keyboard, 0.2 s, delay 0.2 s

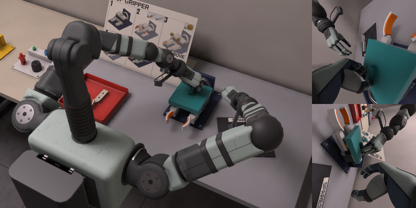R 277 1029 973, 36 79 49, -63 -18 75, 44, tips 12 11 104, 20 68 105, 5 68 105, -8 34 55. L 144 1052 1070, 24 86 45, -86 -3 51, 11, tips 13 -25 104, 20 -49 105, 5 -48 105, -9 -36 47. Base. Camera 1173, 0 73 68, 100 1 0

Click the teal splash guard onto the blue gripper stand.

R> x1 L> f4 x11 thumb -1 0 0
